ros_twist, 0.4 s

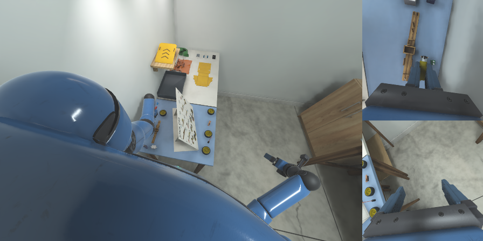R 512 -361 993, 54 13 -83, 2 -99 -14, 94. L 389 501 855, -33 -12 -94, -35 94 0, 17. Base. Camera 88 35 1734, 43 26 -86, 52 -86 0

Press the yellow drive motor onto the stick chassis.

right_twist: {linear: {x: 0.000, y: 0.000, z: 0.000}, angular: {x: 0.00, y: 0.00, z: 0.00}}
right_gripper: {position: 0.094}
left_twist: {linear: {x: 0.027, y: -0.060, z: -0.012}, angular: {x: 0.00, y: 0.00, z: 0.00}}
left_gripper: {position: 0.000}
cmd_vel: {linear: {x: 0.000, y: 0.000}, angular: {z: 0.000}}
